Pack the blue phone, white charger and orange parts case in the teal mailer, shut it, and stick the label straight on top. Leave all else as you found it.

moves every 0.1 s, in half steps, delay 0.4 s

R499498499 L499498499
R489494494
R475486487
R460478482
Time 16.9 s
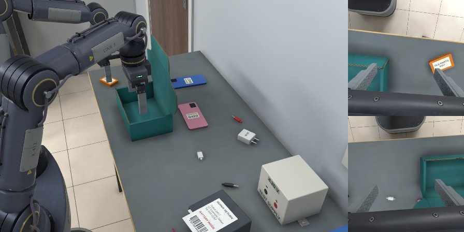C538 R468645466500600500466500594110e424586401 L430667545500600500466500594110e364586509

R447472480
R449472479
R457476482
R472484487
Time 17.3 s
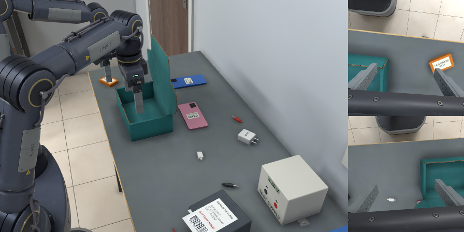C538 R465643465500600500466500594110e423585400 L430668545500600500466500594110e364586509

hold
R496498498
hold
hold
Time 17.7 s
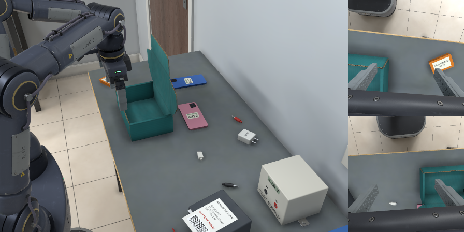C538 R455638461500600500466500594110e418582393 L430667545500600500466500594110e364586509

hold
R499498496
R497498494
hold
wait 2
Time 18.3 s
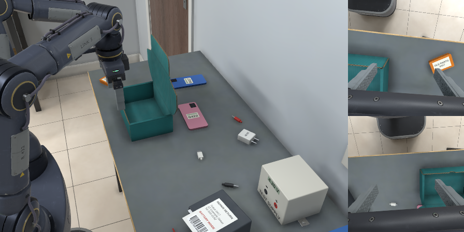C538 R454637461500600500466500594110e417582392 L430667545500600500466500594110e364586509

B503503500
B512511498
B523521497
B532530496
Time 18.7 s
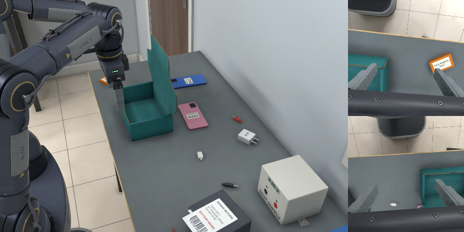C538 R454637461500600500466500594110e417582392 L430667545500600500466500594110e364586509

B538534495
B541537494
B541537494
B535532495
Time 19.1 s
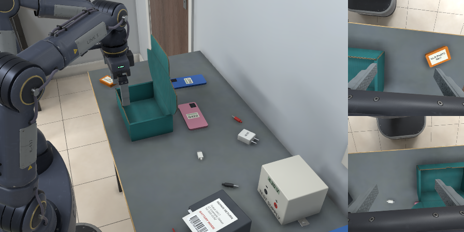C538 R459637468500600500466500594110e420582398 L435667553500600500466500594110e368586516

B528526496
B517516497
hold
hold
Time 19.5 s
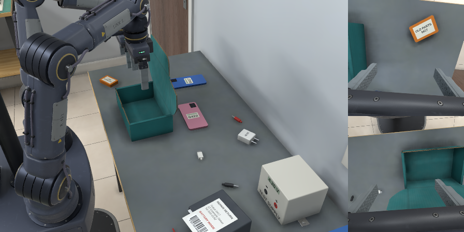C538 R471637488500600500468500595110e431582418 L449668573500600500468500595110e381586536

hold
hold
hold
hold
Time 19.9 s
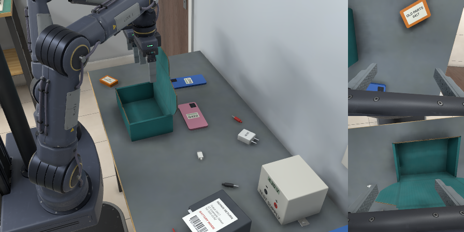C538 R475637495500600500469500595110e435582427 L454667580500600500469500595110e386586546

hold
R504496475499510499500 L524502503
R510494448497520497500 L552506507500502500500
R519494426497528494500 L576510504499504499500
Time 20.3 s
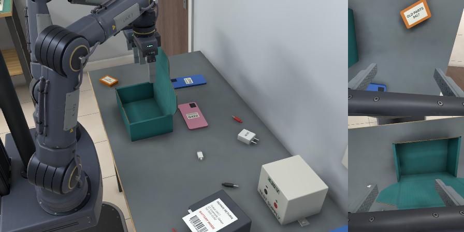C538 R475637495500600500469500595110e436582427 L454668580500600500469500595110e387586546

R529494412496534493489 L594512499499506499496
R540498413497536494500 L601512490
R554506419496538493477 L603516483499504499493
R569516433495540491500 L605518473500504497500
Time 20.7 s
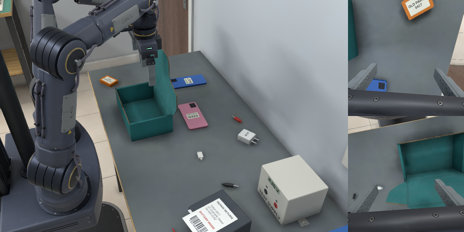C538 R477637487501600498479502598110e435581423 L461669581500600499470501595110e392587548

R577524454498536491481 L601522468501504499500
R585534472498532491500 L595528468503504500500
R590542486498530491495 L588534472
R586546500498526491500 L568534479501502499500
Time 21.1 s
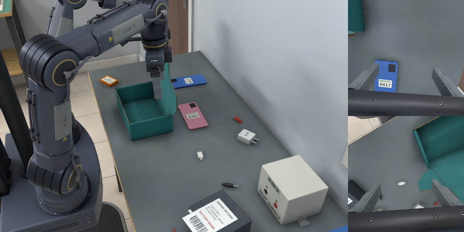C538 R487637469506600495507505600090e433581413 L484672578500600498473502596103e410594553

R586548509499522490500 L548530484501502499500
R583550514499520490500 L523516493
R584552518500520492500 L506504497
R582552523499518493500
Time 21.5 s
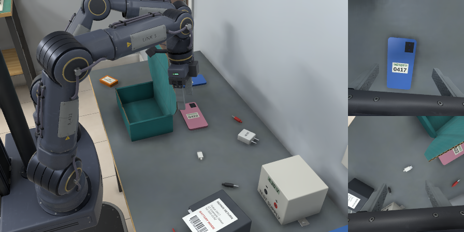C538 R507646464510599491532506595073e438582419 L505679572499600499475501597103e429604552

R584554524499516493500
R582554525502516493500
R581552524502516493500
R579552525502514493500 L497498497
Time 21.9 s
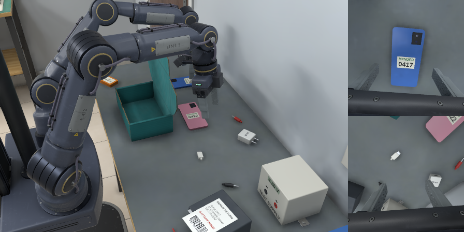C538 R526657467514598488547504588073e450588431 L510683571500600500476500597103e435609551

R574548525500512494500
R560540521500510494500
R544530516502508496500
R524514508502504496500
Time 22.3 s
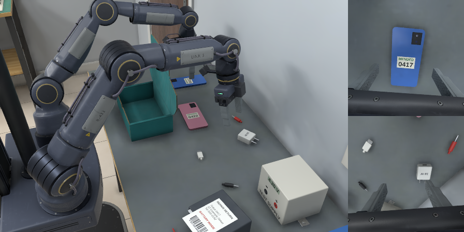C538 R544669473516598485558502581073e464600444 L510683571500600500476500597103e435608551

hold
hold
hold
hold
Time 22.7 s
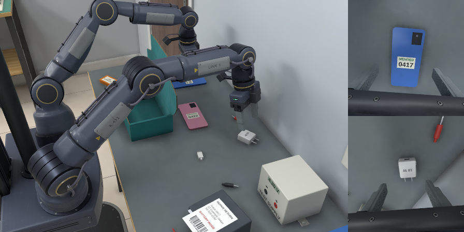C538 R557678477518597484564501577073e475615451 L510683571500600500476500597103e435608551

hold
hold
L497496497
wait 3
R497510500500500500493 L497510500500500500494
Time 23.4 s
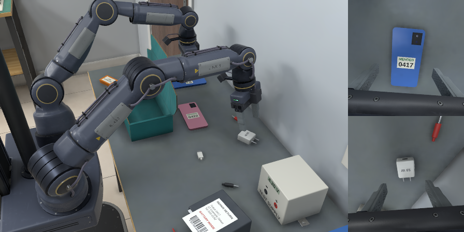C538 R557678477519597485564500577073e476615451 L509683571500600500476500597103e435608551

R496524501500500500487 L497524500501500499488
R496534501 L497534500
R496536501500500500486 L497536500500500500494
R499536501 L497536500
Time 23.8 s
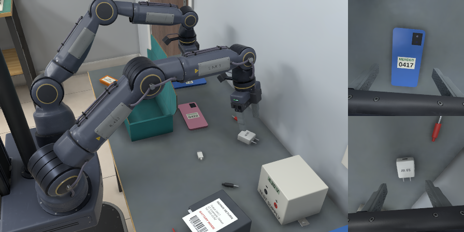C538 R557678477519597485564500577073e475615451 L509683570500600500476500597103e435608551

R497536500 L499532501
R497532500 L497524500
R499526499 L499516499500498500470
R497520497 L499508499
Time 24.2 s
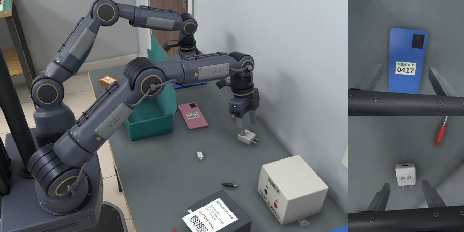C538 R556685478519597484564500577059e476616452 L509690571500600500476500597089e435609552

R499516499
hold
hold
hold
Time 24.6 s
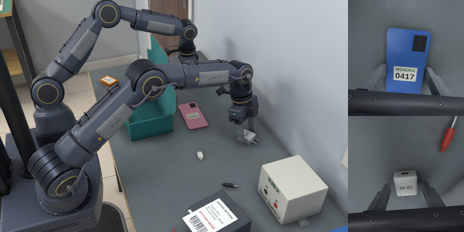C538 R556692478519597484564500577059e477618453 L509695571500600500475500597071e437611552

R499498499500500500470
hold
hold
L499500499
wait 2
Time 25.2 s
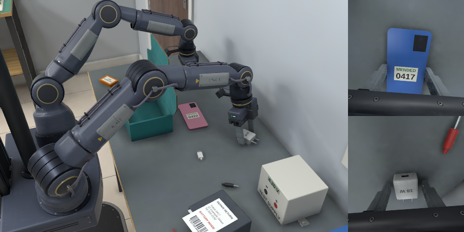C538 R557694478519597484564500577059e477618453 L509695571500600500475500597071e437611552

hold
hold
hold
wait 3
R497478497 L497480500501502501500
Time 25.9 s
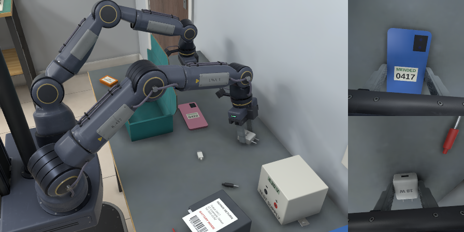C538 R557694478519597484564500577041e477619453 L509695571500600500475500597071e437611552

R496454496500498500500 L496458501501504501500
R491430487499492501500 L485434508501510499500
R484418479500486503500 L474422516500516500500
R471412467497480503500 L459416526500522503500
R458418457496476504500 L447420534501526504500
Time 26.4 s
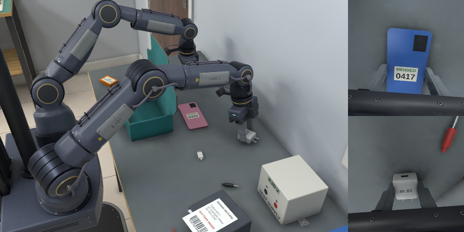C538 R556691478519597484564500577041e477618453 L509693571499600500476500597071e437611552

R443426455496476504500 L434424538500526506500
R429436457494476503500 L427430533500526506500
R417446465494478503500 L421436528500526506500
R407452471496480504500 L414436521500526506500
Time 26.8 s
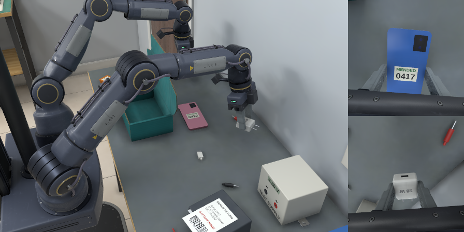C538 R552674472519597485554503584041e472609448 L502677576498600501490499599071e430605552

R405462481496482504500 L412444510500528506500
R399466486497482503500 L406448501500530506500
R395472495500484503500 L404454487497530506500
R395476503500484503500 L405460472497532506500
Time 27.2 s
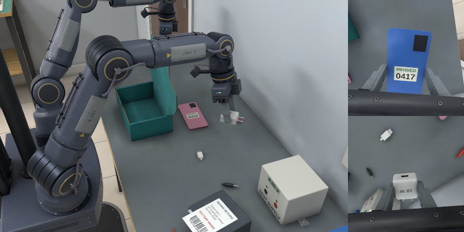C538 R536660464520597485538506592041e458593436 L486662583495600501510500600071e418598554

R399482510500482503500 L411470459497534503500
R403486515500484503500 L418480445497534503500
R420490516501486501500 L429490430497534500500
R438494515501488501500 L443498416496536498500
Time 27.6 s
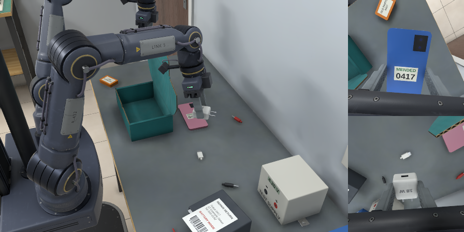C538 R513654462520597487525508597041e442584423 L465651582491600501533502594071e401590551

R467496508 L465510408496536498500
L487520402496536498500
R499500499 L505526401497532497500
L519530402496530496500
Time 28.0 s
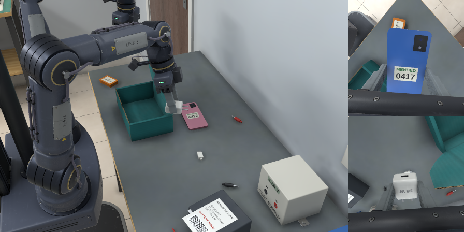C538 R494651465521597490513508599041e433581413 L448648569491600502557503582071e382585543

L533534405496526496500
L540536410497524494500
L547538412499524496500
R499498499 L548538416499522496500
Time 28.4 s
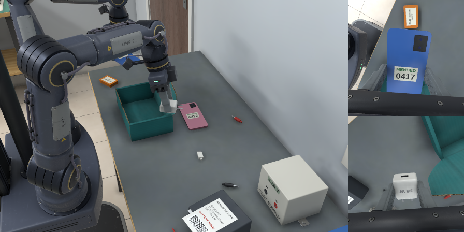C538 R492651466520597490511508599041e432581412 L447653548494600502576504565071e373584539

L549540420499522496500
L546542423499522496500
L537534440497520497500
L528528453497518497500
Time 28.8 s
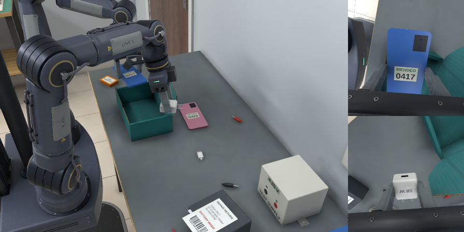C538 R492651466520597490511508599041e432581412 L456662529497600502587502549071e381584542

L514514477
L503502492
hold
hold
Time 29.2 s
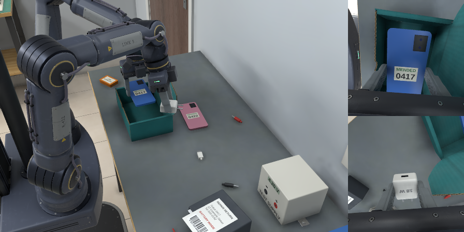C538 R492651466520597490511508599041e432581412 L465671514499600501594501534071e397586543

hold
hold
L499498501
R499498501
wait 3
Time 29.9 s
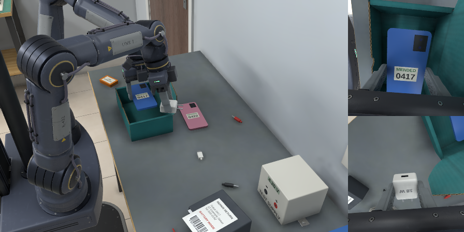C538 R492651466520597490511508599041e432581412 L467672512500600500595500532071e400586542

L497518500
L497540500
L499556499
L499566499
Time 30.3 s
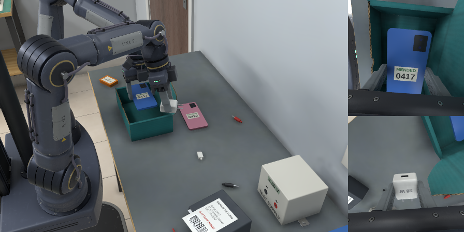C538 R492651466520597490511508599041e432581412 L467672512500600500595500532071e400586542

L499568499
L500558500
L497540500
L497526500499502499516
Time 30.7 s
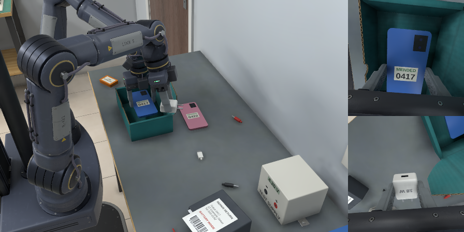C538 R492651466520597490511508599041e432581412 L467682512500600500595500532071e403587543

hold
hold
L499500499
hold
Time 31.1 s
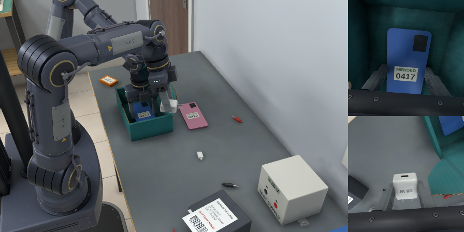C538 R492651466520597490511508599041e432581412 L466694512500600500595500532071e411589543

hold
hold
hold
R494500500500498500500 L499480501
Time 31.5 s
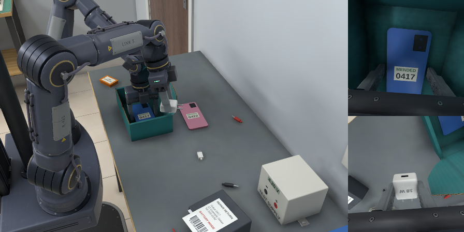C538 R492651466520597490511508599041e432581412 L467695512500600500595500532087e411590543

R489502502501496501500 L499458501
R471508513504490502500 L496438501501498499500
R455516525507482502500 L493424504500496500500
R441524542507474502500 L484420515500494500500
R436530560510470502500 L472426528501492501500
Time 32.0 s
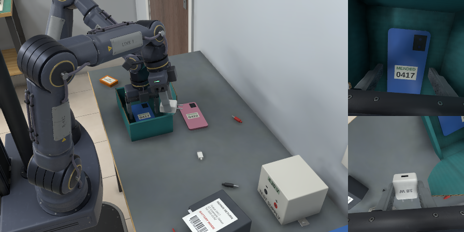C538 R491651467520597490510508599041e432581412 L467692513500600500595500532087e410589543

R444534578508470500500 L455440546500490503500
R456536588506472497500 L443456559499488501500
R468540593503476494500e503500572 L437480570499486501500
R477542588503478494500e503504575 L432496574500484503497
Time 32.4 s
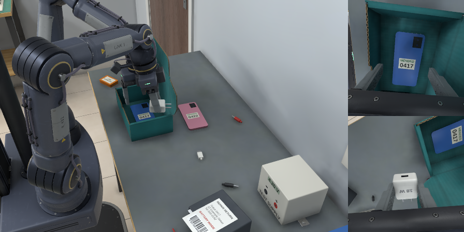C538 R481656474520598498495503600041e430581410 L464676515501600500594499535087e399586543

R484538569503484497500 L435506577500484503500
R488532546503488497500 L442510579500482503500
R495518524 L446514584501478501496
R498506507 L450518588503476500493
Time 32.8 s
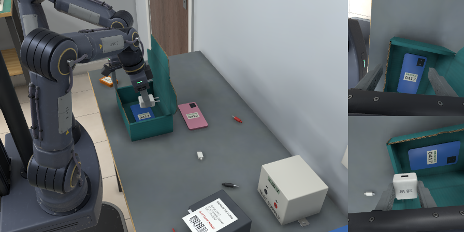C538 R473664493522597505475501597041e431580420 L452668529500600499590501544087e381584542

R499498499 L453520588503476500500
L457522587503476500500
L459526586501476499500
L459530580503478497500
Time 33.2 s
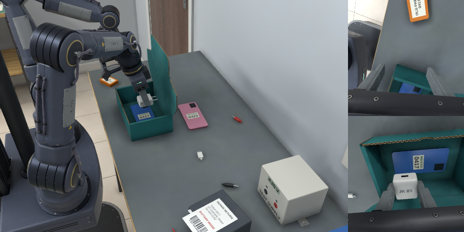C538 R471670503523597508468500595041e432582431 L439671547499600498582502557077e369584538

L466528563504482499500
L475522544503486500500
L488512522
hold
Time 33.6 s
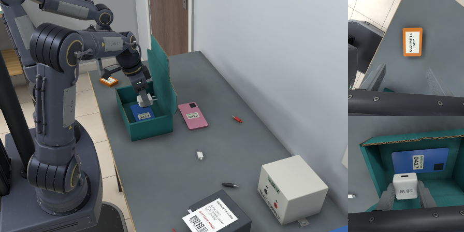C538 R471670502523597508468500595041e432582431 L430677567500600499570501571077e367584535

L499498499
hold
hold
hold
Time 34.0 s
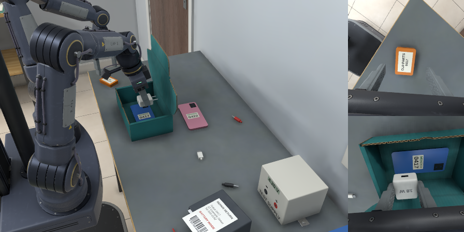C538 R471670502523597508468500595041e432582431 L425681575500600500564500577077e369584536

L500498494
hold
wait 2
R499516499 L500510497500498500494
R500536497 L500524497500498500488
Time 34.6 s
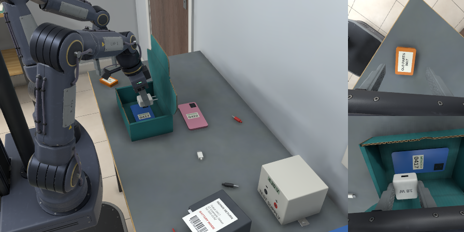C538 R471670502523597508468500595041e432582431 L425681575500600500564500577077e369584536

R500556497 L499534496
R500562497 L499538496500498500496
R500560497 L499536499
R500550497 L499532499
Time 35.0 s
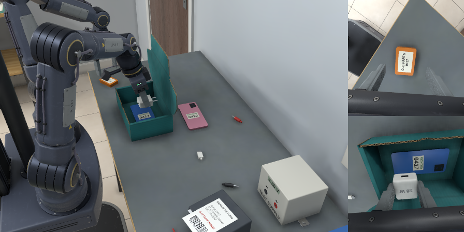C538 R471673502523597508468500595041e432582431 L426683575500600500564500577075e370584537

R497538497 L497526497
R497522497 L497516497
R500510497 L497508497
hold
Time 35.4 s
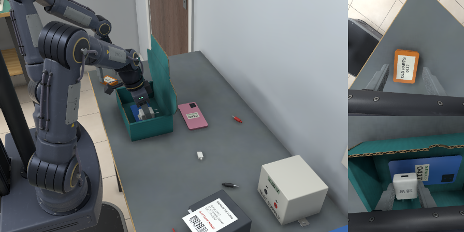C538 R471686502523597508468500595041e434584437 L426691575500600500563500578064e374584540

L500498497
R497498497499500499516 L500496497501500499470
hold
hold
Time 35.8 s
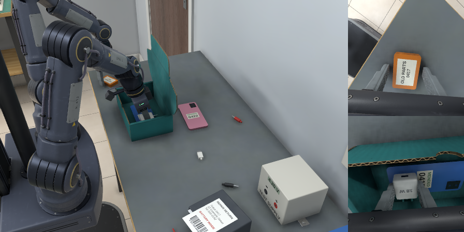C538 R471691502523597508468500595041e435585441 L425695574500600500563500578064e377584542

R499498499
hold
hold
hold
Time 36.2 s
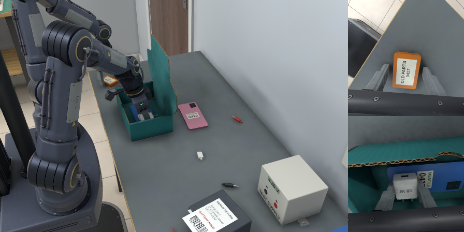C538 R471691502523597507468501595045e435585441 L425695574500600500563500578062e376584541

hold
R499478499 L500480497500502500500
R499454496 L503458492
R498432491501496501500 L511442479500506500500
R498420483501492501500 L522438467500510500500
R499414469499490501500 L537440451500516500500
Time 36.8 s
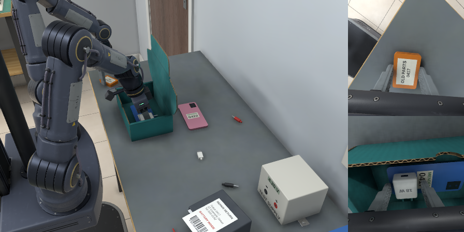C538 R471691502523597507468501595057e435585441 L425695574500600500563500578046e376584541

R500412452497486503500 L547444436500520500500
R498428432497482503500 L550452428499522499500
R497442416497480503500 L555460424499526499500
R496456406498476504500 L557468419500528500500
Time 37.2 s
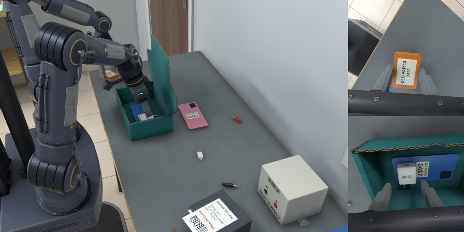C538 R471678501522597509465500594057e433582432 L428684571500600500566500575046e370584537

R497466401498472504500 L558476418499530501500
R497474398496468504500 L557484419499528501500
R494476395496464504500 L558488418499524499500
R491478395497464503500 L557496417499520499500
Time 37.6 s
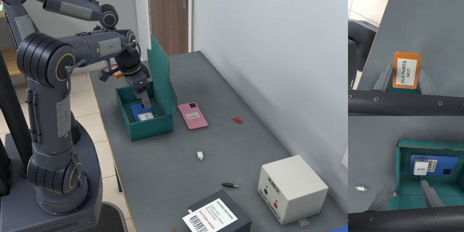C538 R471661487519598510453501588057e430581412 L440673555501600500579499562046e369584538

R491478395499466501500 L555502421499518499500
R493480396499470501500 L544506436500516500500
R492482405497476500500e466542426 L531508456500512500500
R491484419499482499500 L515506475
